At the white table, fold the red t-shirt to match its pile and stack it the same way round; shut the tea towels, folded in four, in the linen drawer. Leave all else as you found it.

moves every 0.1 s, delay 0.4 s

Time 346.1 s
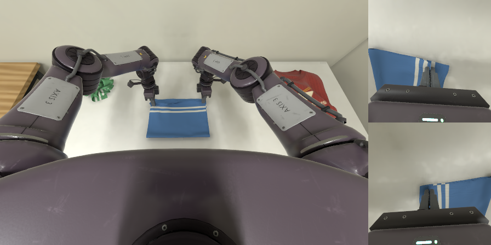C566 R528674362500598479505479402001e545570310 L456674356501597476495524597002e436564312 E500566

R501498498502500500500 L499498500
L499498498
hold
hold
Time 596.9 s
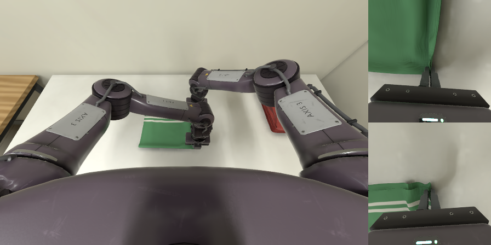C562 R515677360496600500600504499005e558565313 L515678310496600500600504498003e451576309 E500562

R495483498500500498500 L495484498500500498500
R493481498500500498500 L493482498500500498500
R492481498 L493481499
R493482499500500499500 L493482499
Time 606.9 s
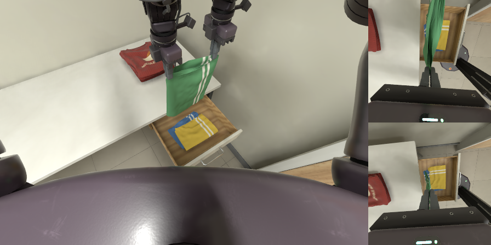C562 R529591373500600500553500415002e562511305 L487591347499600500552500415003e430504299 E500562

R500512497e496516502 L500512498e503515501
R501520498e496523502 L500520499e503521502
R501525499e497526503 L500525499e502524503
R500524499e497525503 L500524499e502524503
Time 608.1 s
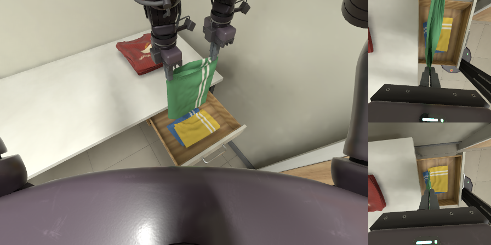C562 R529593373500600500553500415002e562512305 L487593347500600500552500415003e430505299 E500562

hold
hold
hold
hold
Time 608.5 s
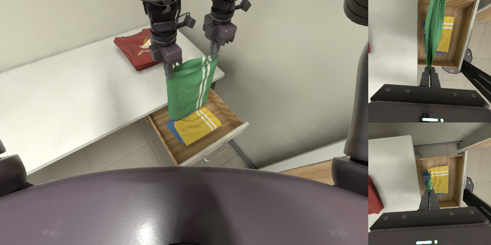C562 R529591373500600500553500415002e562511304 L487591347500600500552500415003e431504298 E500562

hold
hold
hold
R501503499 L500503498
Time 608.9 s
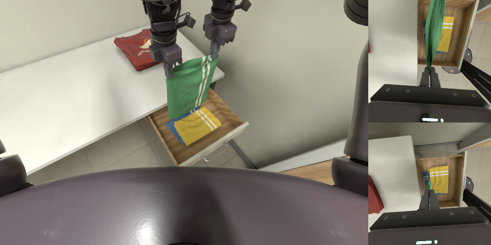C562 R529591373500600500553500415002e562511304 L487591347500600500552500415003e431504298 E500562

R501507499 L500507499
R501512499 L500512499
R501516498 L501515499
R502520497 L501519497
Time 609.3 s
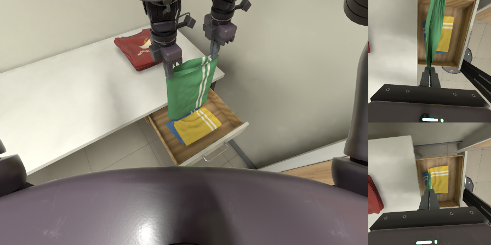C562 R529591373500600500553500415002e562511304 L487591347500600500552500415003e431504298 E500562

R503522497 L502522495500499499500
R504523494 L504523493
R505522491 L505522491
R508521488 L507519487
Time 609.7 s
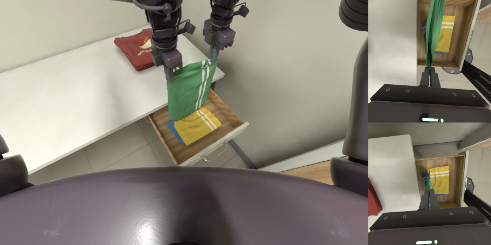C562 R529596373500600500553500415002e563514306 L487596347499600500553500415003e431506300 E500562

R510518485 L510516484
R510515482 L511514482
R511513481 L511513481
R511512480 L510512480
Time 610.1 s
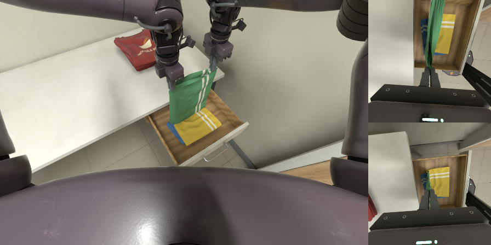C562 R531606371500600500553500415002e568518307 L488606344500600500554499416003e430511303 E500562

R511512480 L511511481
R512512480 L511512480
R512511480e515502495 L511512480
R511511481e514501494 L511511481
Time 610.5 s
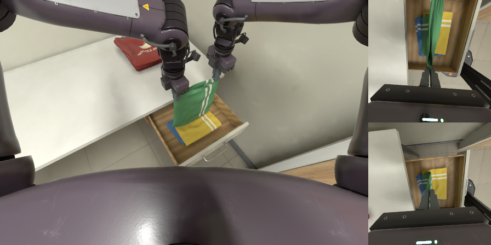C562 R535614365500600500553500415002e577520306 L493613337500600500553500415003e431515305 E500562

R511512481 L510512481
R511513481e517510495 L510512481
R511513481e519514495 L510512481
R511513481e516513495 L510513482
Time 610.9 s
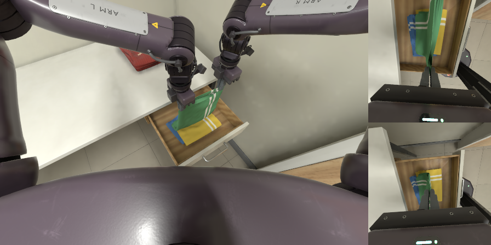C562 R540619356500600500553500415002e585521303 L498619329500600500553500415003e433518307 E500562

R510514482 L510514482e514507503
R510514482 L510514482
R510514482 L509514482
R509515483 L509515483
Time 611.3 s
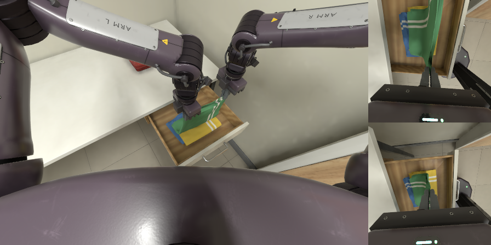C562 R546625349500600500553500415002e594524300 L503624321500600500553500415003e437521309 E500562

R508516484e511513496 L508517484
R507519486e511519497 L506519487
R506520490 L505520490
R504519493 L503519494
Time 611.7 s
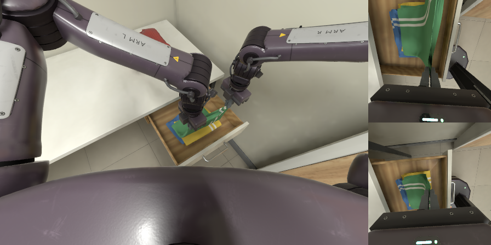C562 R550631341500600500553500415002e600528297 L507630314500600500553500415003e443524310 E500562

R501516496 L501516496
R500512497 L500512497
R500508497 L499508498
R500504498 L499504498
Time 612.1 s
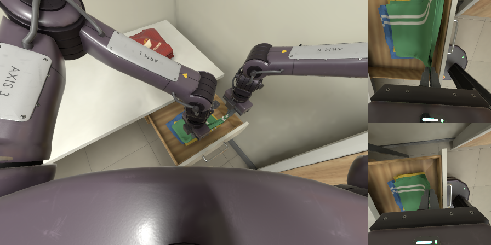C562 R554640336500600500553500415002e604534295 L511639309500600500553500416003e448530312 E500562

hold
hold
hold
hold
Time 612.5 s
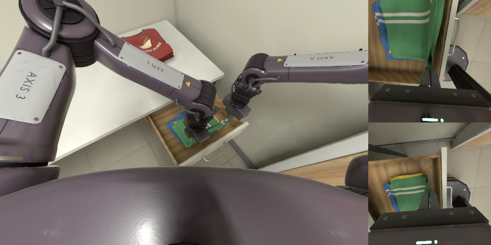C562 R555646334500600500553500415002e604537296 L511645307500600500553500416003e450534313 E500562

R499499500
R498498501
L498499500
hold
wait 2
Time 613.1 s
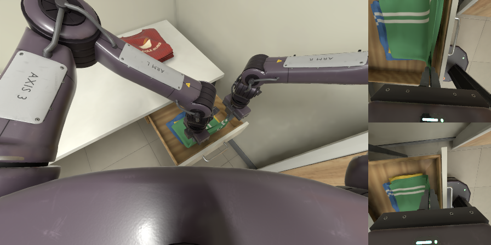C562 R554647334500600500553500415002e604538296 L511645307500600500553500415003e450534313 E500562

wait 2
R497500502 L498501501
R495502505 L495502504
R493504508 L492504507
R491505510 L491506510
R488507512 L489508513
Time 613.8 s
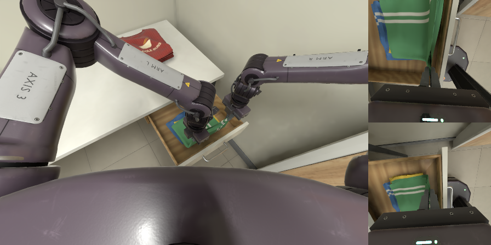C562 R554646335500600500553500415002e604538296 L511645308500600500553500415003e450534313 E500562

R487510514 L488510514
R487512515500500499500 L487513514
R488512514499500499500 L488514514499500499500
R488513514 L488514513
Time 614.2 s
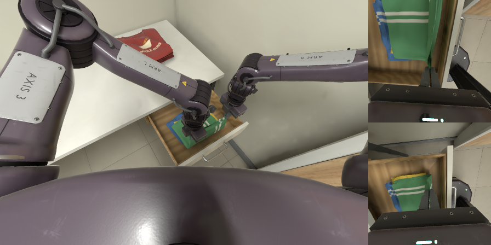C562 R552648338500600500553500415002e600539299 L509647311500600500553499415003e448535313 E500562

R488513514 L489513513
R488513514500500499500 L488514513499501500500
R488514513499500499500 L489514513499501499500
R488514513 L489514513
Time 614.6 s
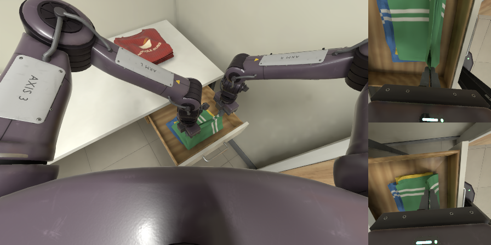C562 R546654345501600499553498415002e592543305 L504653317501600499554499416003e445538313 E500562

R489514513 L489515512500500499500
R489515512 L489516512
R489515512500500499500 L490516512499500500500e494521501
R489515513 L490516512
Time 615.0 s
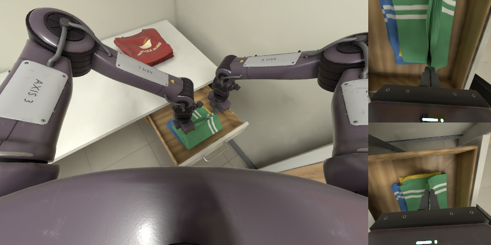C562 R541660351502600497553497415002e583548309 L499660324501600497553497415003e442541314 E500562

R490516513 L490516512e494523499
R490516512500500500500 L490515511
R491515511 L490516511500500499500
R491513510 L492514510e498514498
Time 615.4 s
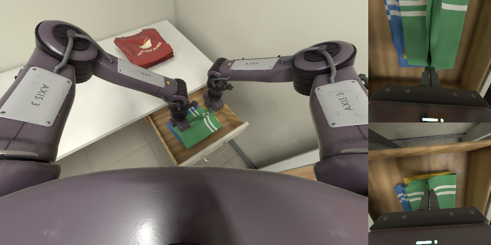C562 R537667358502600497553496416002e573554312 L495666330502600496553496415003e440547314 E500562

R493510508e473523497 L493511508e496517499
R495508505e476522496 L494508505
R497505502e480517496 L496505503
R498502500500500500500e486510498 L499502501
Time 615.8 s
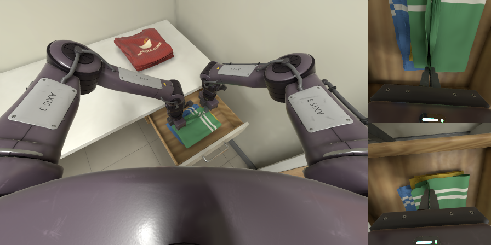C562 R532675363503600496553495416002e562562312 L491674335502600496553495415003e439555313 E500562

hold
R501498499 L500499499
R501498498500501500500
hold
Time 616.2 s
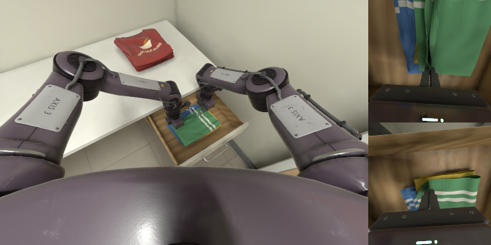C562 R530679367503600496553495416002e554570311 L488679338503600496553495415003e438560313 E500562

hold
hold
R500498499501500500510 L499499500500500501510
R499499501502500501519 L498499502502500501519
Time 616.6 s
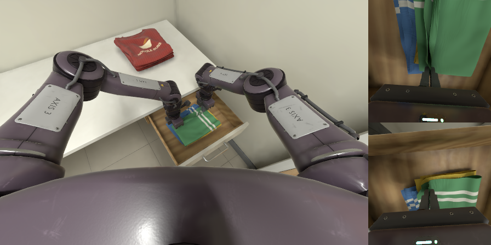C562 R530679367503600496553495416002e553569311 L488679338503600496553495415003e437560313 E500562

R499500501503500502500 L498500503504500502500
R499500501505500503523 L497500502505500503523
R498500502505500503500 L498501502505500503500
R499501501504500503500 L499503502504500503500e504507499
R498503500504500503500 L499504502504500502500
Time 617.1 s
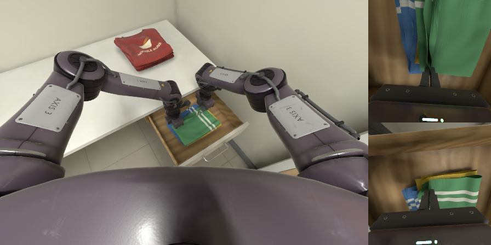C562 R529679368502600497553497415002e554569311 L488679339502600497553496415003e438560313 E500562

R498503502505500503500 L497504502504500502500e502509499
R497501503505500503500 L496501504505500503500e502508499
R496499505505500503500 L495499506505500503500e501507499
R495498506505500503500 L495498507505500503500e501506499
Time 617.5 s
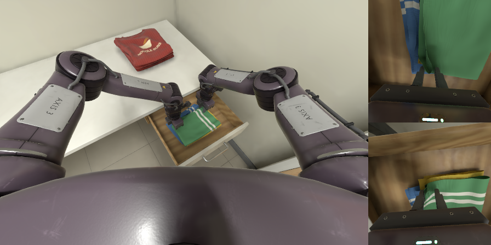C562 R528680369498600504553504415025e560568311 L487680340497600504553504416026e439560313 E500562

R495498506505500503500 L494498508506500504500e502505499
R495498506505500503500 L495498508506500504500e503503499
R496497506506500503500 L495498507505500503500
R496497505506500504500 L495498507505500503500
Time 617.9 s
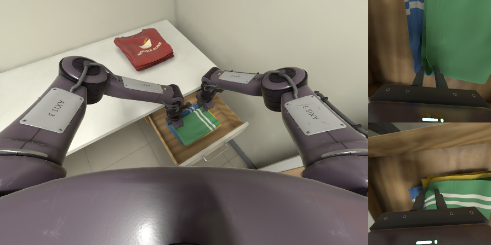C562 R527681371493599511553513416025e565568311 L486681342493599510553512416026e438563312 E500562

R496497505505500504500 L495497506505500503500
R497494503503500502500 L497494503503500502500
R500490500 L499491500
R500485498 L500486498
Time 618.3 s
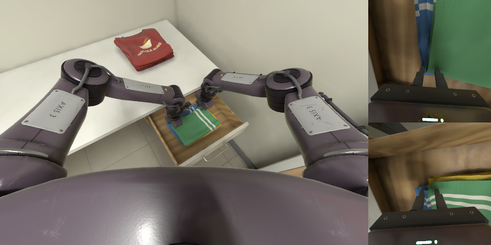C562 R525680374489598519552522417025e568569310 L483680346488598518552522418026e439564312 E500562

R501481496 L501481497
R503475495498500499500 L503476495498500499500
R504473492496500497503 L503472493496500498503
R504471492495500497500 L504471492495500497500
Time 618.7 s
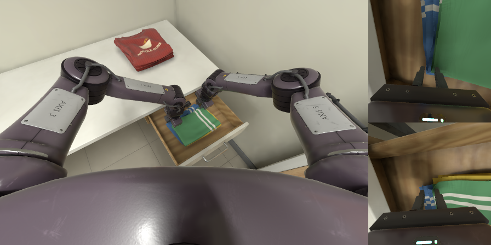C562 R524678376485596523551528419025e571568310 L482678348485596523551527419026e439563312 E500562

R504471491494500497500 L504472491495500496500
R505471491494500496500 L504472491495500496500
R505472491495500496500 L505472491494500497500
R504476492495500497500 L504476492495500498500
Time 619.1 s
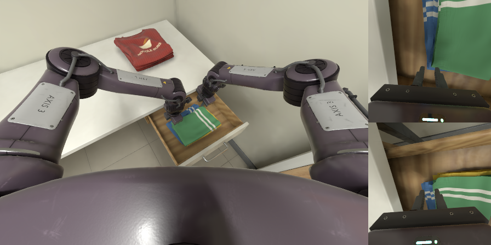C562 R525668374487597521551524418025e575561310 L483668346487597520552524418026e435557313 E500562

R504480493496500498500e495487503 L503480494496500498500
R503485495497500498500 L503485495497500498500
R502489496498500498500 L501489496498500498500
R500494497 L500495497
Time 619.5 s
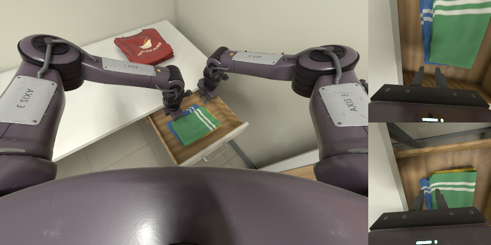C562 R527656371492599513553515416028e577554311 L485656343492599512553515416029e431550313 E500562

L500498498
hold
hold
hold
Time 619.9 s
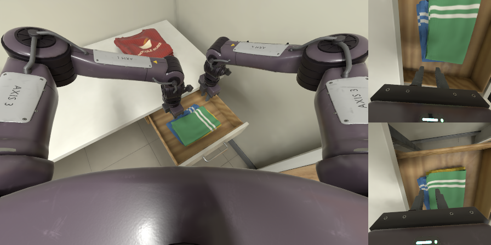C562 R529649369495600508553509416028e576549311 L486649341495600508553509416029e428547312 E500562

hold
R500500498
R501500498
hold
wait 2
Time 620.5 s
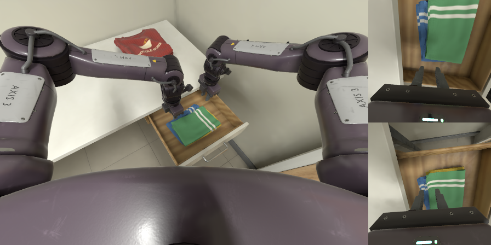C562 R528649369495600508553509416028e576549311 L487649341496600507553509416029e428547312 E500562

R500497499 L500497499
R500491499e496493502 L500492499e503492501
R500483499e496485502 L499484499e503483501
R499477498e495480501 L499477499e503478501
R500473498e496478501 L499473499e502476500
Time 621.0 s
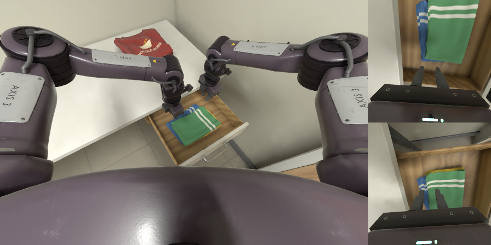C562 R529649369495600508553509416028e576549311 L487649341496600507553509416029e428547312 E500562

R500470499e497476501 L500470499e501475500
R500473499e496477501 L500473499e502477500
R500477498e496479501 L500477499e502479501
R500478498e496480501 L500478499e503480501
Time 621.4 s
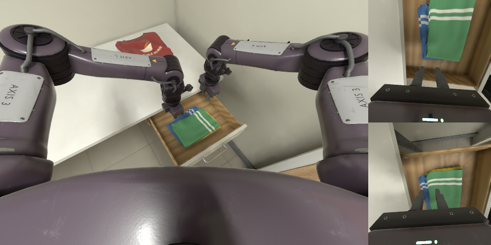C562 R529648368495600508553509416028e576550311 L487648341495600507553509416029e428547312 E500562

R500479499e495481501 L500479499e503480501
R500483499e494483502 L500483499e503482501
R500491498e495491503 L499491498e503490501
R500497498
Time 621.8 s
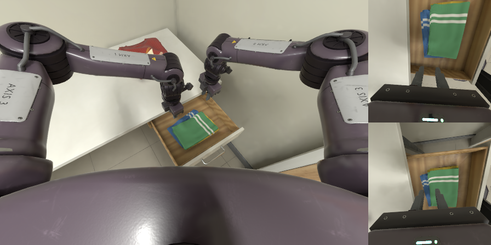C562 R529647368495600508553509416028e577549311 L487647341495600507553509416029e428546312 E500562

hold
hold
L500498499
hold
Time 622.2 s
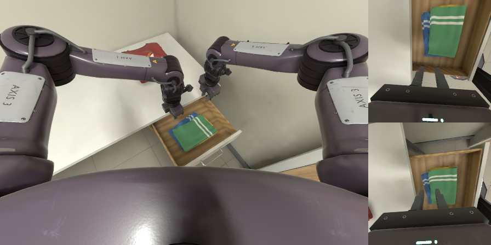C562 R529650369495600508553509416028e576549311 L487650341496600507553509416029e428547312 E500562

R500499496 L498498498500499500500
R501501491501500501497 L495497497500498500500
R503503485503500502500 L490496495499496500500
R504504479504500503500 L487496493499494499500
R505505473505500504500 L483495492499492498500
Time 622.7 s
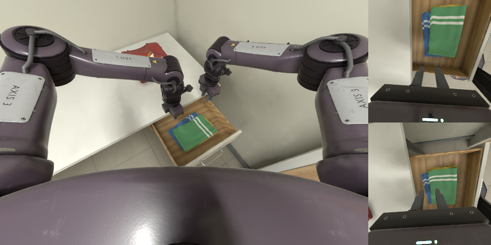C562 R529649368495600508553509416028e576549311 L487649341496600507553509416029e428546312 E500562

R506506468506500504500 L479493490499490498500
R506507466507500504493 L477493489498489499500
R506508465507500505489 L476494489498489499500
R506508465507499505500e529504480 L476494490498490499500
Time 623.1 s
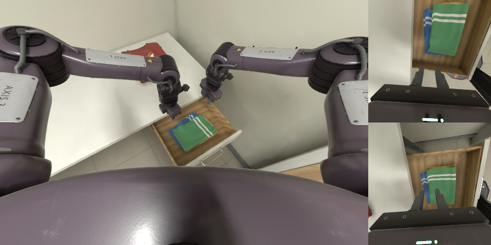C562 R530651363493599512553514416028e584550308 L483648339496600506558507419029e424546311 E500562

R506508465507499505497 L477494490498490498500
R506507466507500505500 L477494489498489498500
R507509465507500504500 L477494489499489499500
R506510466508500505500 L479495489499490499500
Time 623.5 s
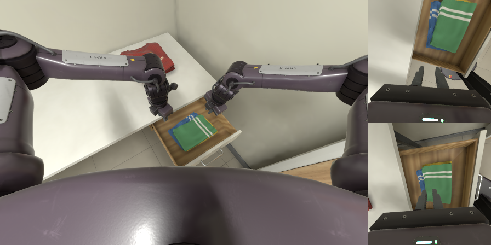C562 R533654349486597522551526418014e599552300 L473646335497600503570504429029e413545307 E500562

R506512467509500506497 L481496491499489500500
R507513468510500507500e524517462 L482496491500489500500e487497491
R507513469511500507500e522521457 L483497491500489500500
R507514469511500507500e518520458 L483497490500489500500
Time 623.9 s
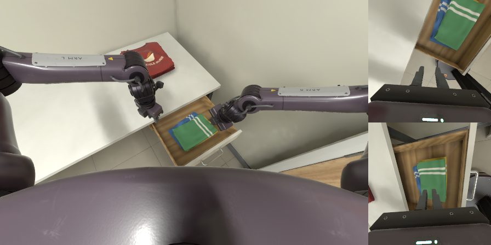C562 R536657334480593532550538422011e612554290 L463642331499600501581501441029e402544301 E500562

R507515469511500508493e512519463 L482497490500489500500
R507515471512500508500e506519471 L481497491500489500500
R508514471513500507500e501520479 L482498491500489500500
R507512474512500506500e499519484 L484498492500491500500
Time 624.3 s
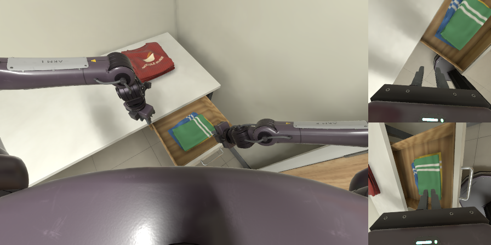C562 R538663320471585545545553428007e622561273 L455641327500600500590500456029e395544296 E500562

R506511478509500505500e497518488 L486498493500492500500
R504508483507500505500e497514492 L489498494500493500500
R503506487506500504500 L492499495500495501500
R501503491 L495499497
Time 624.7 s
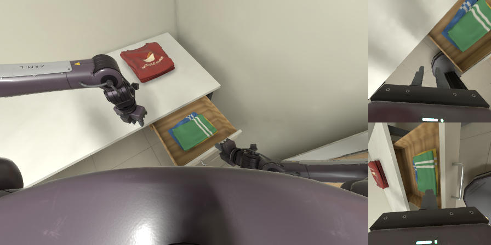C562 R542670307462572558538569438000e625570260 L447640324500600500596500472029e388544290 E500562

R500501496
hold
hold
hold
